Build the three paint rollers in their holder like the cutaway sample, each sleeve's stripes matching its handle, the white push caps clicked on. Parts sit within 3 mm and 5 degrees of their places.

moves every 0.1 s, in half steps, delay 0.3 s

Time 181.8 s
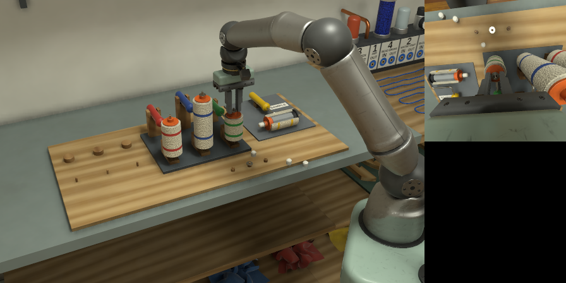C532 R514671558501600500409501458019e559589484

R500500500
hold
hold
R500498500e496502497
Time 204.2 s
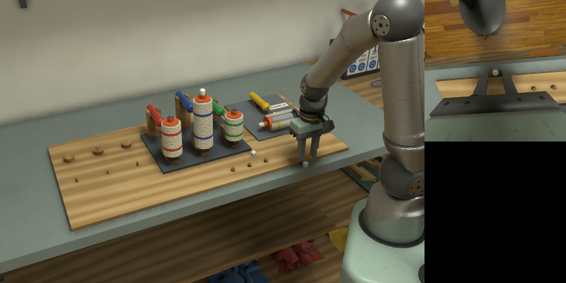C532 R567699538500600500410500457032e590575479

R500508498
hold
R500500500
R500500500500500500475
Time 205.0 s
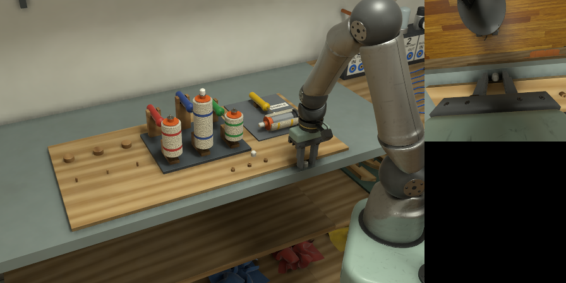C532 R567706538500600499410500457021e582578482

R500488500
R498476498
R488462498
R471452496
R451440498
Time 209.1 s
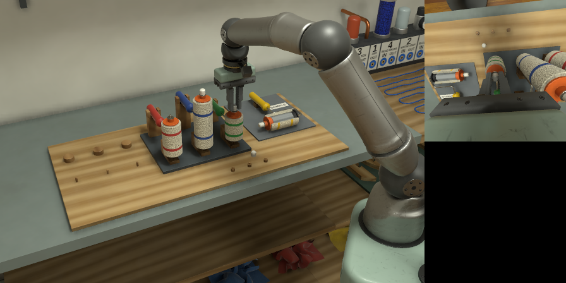C532 R514668557501600500410500457018e558590481

R498494502
R497480504
R497478504
R500488502
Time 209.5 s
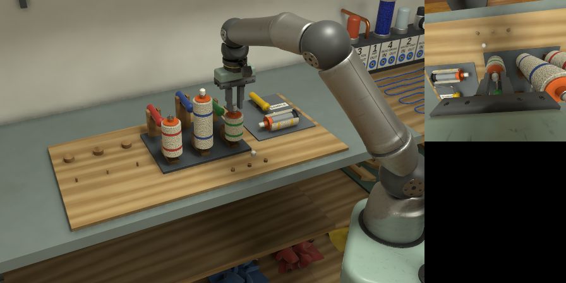C532 R514668557501600500410500457023e558590481

hold
hold
R500500500500500500477
hold
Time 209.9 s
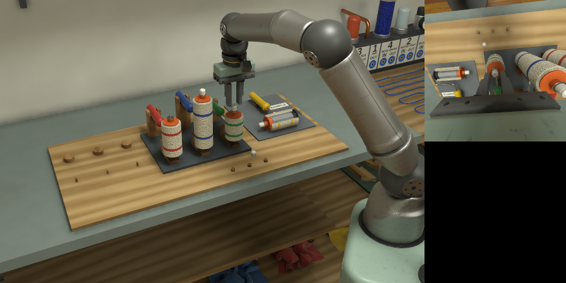C532 R514665558501600500410500457023e559589482

hold
hold
R500502500
R500506500
R500510500
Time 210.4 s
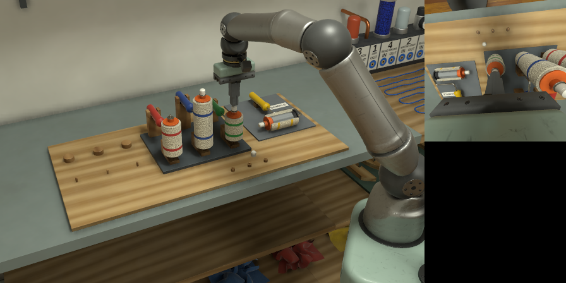C532 R514665558500600500410500457000e559589482

R500514500
R500520500
R498526500
R498528500
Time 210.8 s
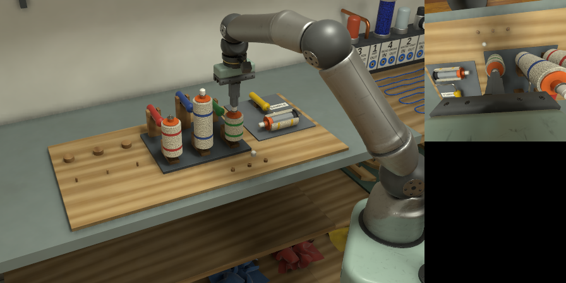C532 R514666558500600500410500457000e559590482

hold
hold
R498514500
R500498498
R509470495502500500500
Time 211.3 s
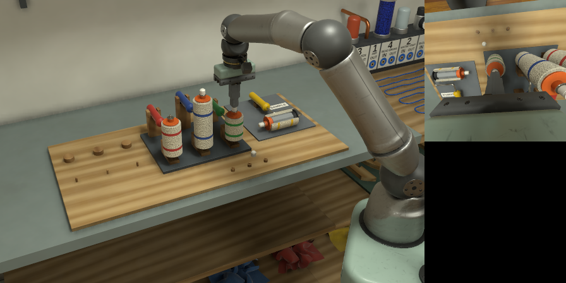C532 R514666558500600500410500457000e558590482

R521440489504500503500
R532442480507500505500e553464473
R539464475506500503532
R541500474508500503500
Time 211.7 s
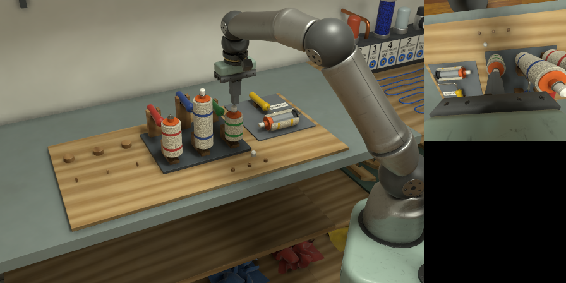C532 R515661557500600501410501457000e560589481

R539532479509500505500
R530564482511500505500
R522584487513500506500
R515594490515500506500
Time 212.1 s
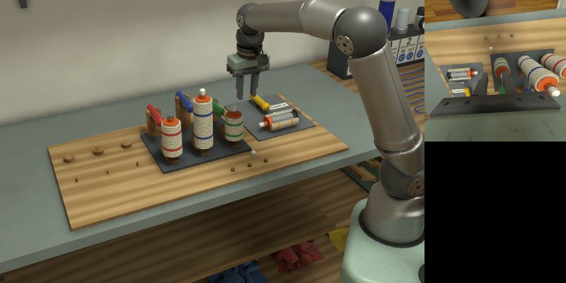C532 R523657552497600507410500457032e573581475

R509594493515500506500
R503592496513500506500e471514492
R504586499509500505500e463516497
R502562500506500503500
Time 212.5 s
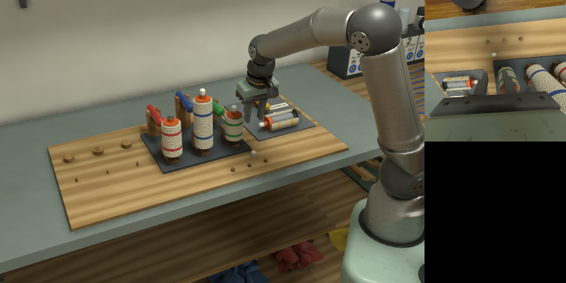C532 R528676549492598517410500457032e579579472

R502538500
R502518500
R500506500
hold
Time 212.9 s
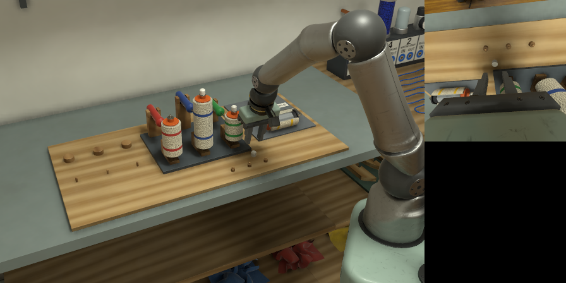C532 R528692549489597523410500457032e572582472

hold
R500512500
R500524500
R498532500502500502500
R500534498
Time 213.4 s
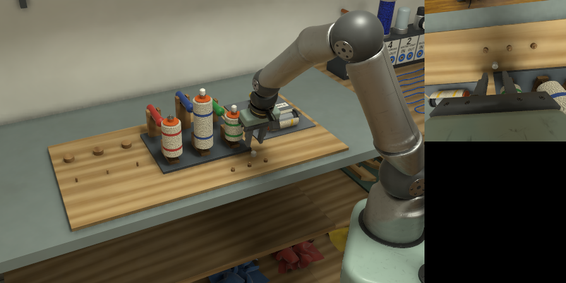C532 R529693549489597523410500457032e571582473

R500528498500500500500
R500518500
R500508500
hold
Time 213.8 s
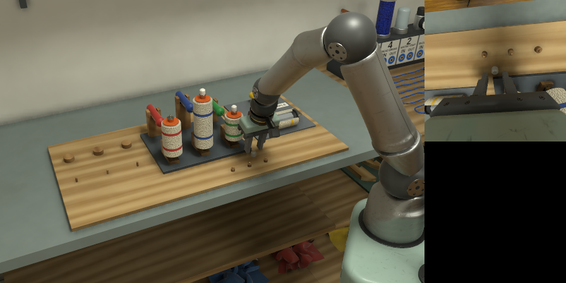C532 R528700549489596524410500457032e568584475

hold
R500500500500500500475
hold
hold
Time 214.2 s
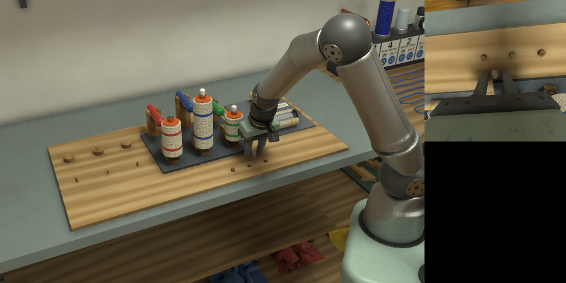C532 R528702549489597524410500457032e566585476

hold
R500498500
R500488500
R500474498
R496452486
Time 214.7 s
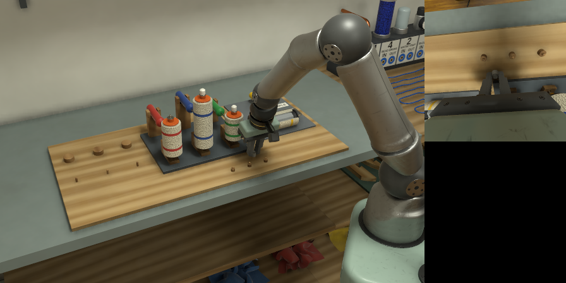C532 R528702549489597524410500457015e566585476

R492432473
R477420463
R460416461e537488459
R447416465e519496461
